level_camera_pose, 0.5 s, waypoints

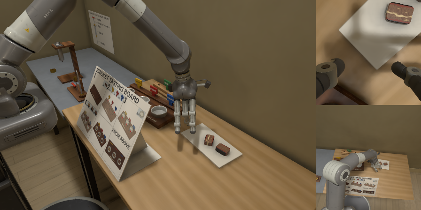R 128 551 772, 20 98 -2, -24 3 -97, 71, tips 0 -48 176, 30 125 157, 0 46 178, -30 123 159. Base. Camera 651, -1 54 84, 100 1 0
R532638443520598498476503403071t500500500i500500500m500500500r500500500 B500500500

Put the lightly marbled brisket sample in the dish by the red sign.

R551642424515598490458497409072r500503498
